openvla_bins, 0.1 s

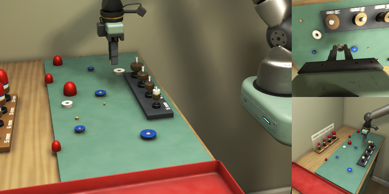R -98 -116 1420, 0 91 42, 24 40 -88, 23. Camera 1435, -1 -91 -41

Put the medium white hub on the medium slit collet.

142 131 112 128 128 128 0
